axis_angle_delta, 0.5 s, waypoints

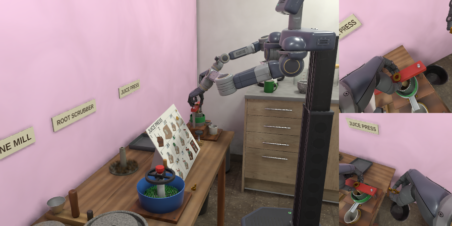R 501 -351 270, 9 46 -88, 98 -21 -1, 5, tips 15 32 124, 16 58 125, 6 45 63, -10 43 56, -22 42 51. L 536 -180 194, -5 -19 -98, -98 21 1, 25, tips 15 -26 125, 24 -66 126, 6 -66 126, -10 -43 56, -22 -42 51. Base. Camera 400 1637 725, 16 -94 -30, -99 -16 -4

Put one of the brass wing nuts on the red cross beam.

right position: 0.0 0.0 0.0; gripper: 0.0; thumb: 0.2 1.1 -0.3; index: 0.2 -1.0 -0.3; middle: 0.0 0.0 0.0; ring: 0.0 0.0 0.0; little: 0.1 -0.1 0.1
left position: 0.0 0.1 -0.1; gripper: 3.6; thumb: 0.0 0.8 0.0; index: 0.0 -0.8 0.0; middle: 0.0 -0.8 0.0; ring: 0.0 0.0 0.1; little: 0.1 0.1 0.1
